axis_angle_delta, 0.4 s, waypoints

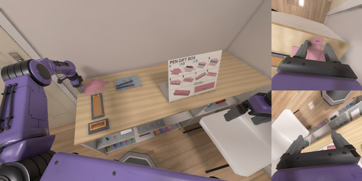R 335 -388 1033, 0 0 -100, 0 100 0, 94. L 565 518 792, 0 0 -100, 87 50 0, 56. Base. Head 8 52. Camera 124 10 1413, 61 9 -79, 14 -99 0

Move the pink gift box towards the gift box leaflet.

right position: 0.0 0.0 0.0
left position: 0.0 0.0 -0.1; gripper: 5.2
base: 0.0 0.0 0.0
